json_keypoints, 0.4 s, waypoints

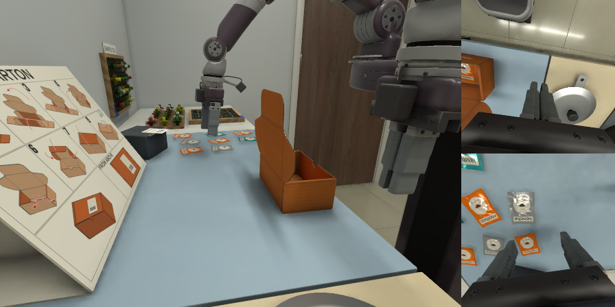R 572 -206 81, 12 3 -99, -15 99 1, 78. L 381 295 121, 8 0 -100, 2 100 1, 6. Base. Camera 629 529 258, -16 -93 -34, -99 17 -2
{"right": {"points": [557.3, -209.9, 200.0, 579.7, -254.5, 80.3, 564.5, -157.3, 81.6]}, "left": {"points": [371.5, 294.6, 240.8, 380.9, 308.2, 121.3, 380.3, 282.2, 121.1]}, "base": [0.0, 0.0, 0.000]}

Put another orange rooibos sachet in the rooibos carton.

{"right": {"points": [611.6, -241.6, 195.8, 636.5, -285.6, 76.4, 618.7, -188.9, 77.5]}, "left": {"points": [371.8, 294.4, 240.8, 381.1, 308.8, 121.2, 380.5, 280.8, 121.0]}, "base": [0.0, 0.1, 0.000]}
